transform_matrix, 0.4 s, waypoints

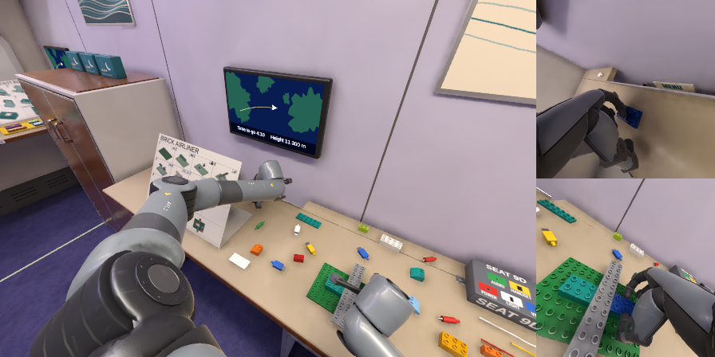R 490 76 806, 0 4 -100, 100 1 0, 14, tips 16 25 107, 26 67 109, 6 44 64, -14 42 56. L 554 592 791, -25 3 -97, -30 -95 5, 25, tips 17 -18 107, 27 -74 108, 6 -44 75, -13 -41 67. Base. Head 45 35. Camera 108 61 1395, 58 58 -57, 71 -71 0
right matrix: -0.008 1.000 -0.002 0.490 0.999 0.008 0.044 0.076 0.044 -0.002 -0.999 0.806; gripper: 0.014; thumb: 0.016 0.025 0.107; index: 0.026 0.067 0.109; middle: 0.006 0.044 0.064; ring: -0.014 0.042 0.056
left matrix: 0.920 -0.305 -0.248 0.554 -0.308 -0.951 0.028 0.592 -0.245 0.051 -0.968 0.791; gripper: 0.025; thumb: 0.017 -0.018 0.107; index: 0.027 -0.074 0.108; middle: 0.006 -0.044 0.075; ring: -0.013 -0.041 0.067
base: 0.000 0.000 0.000
head: 0.785 0.611

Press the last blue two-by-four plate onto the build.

right matrix: -0.008 1.000 -0.013 0.491 0.999 0.008 0.035 0.075 0.035 -0.013 -0.999 0.806; gripper: 0.017; thumb: 0.016 0.022 0.107; index: 0.026 0.069 0.109
left matrix: 0.916 -0.306 -0.259 0.547 -0.312 -0.950 0.018 0.558 -0.252 0.065 -0.966 0.787; thumb: 0.017 -0.017 0.107; index: 0.027 -0.075 0.110
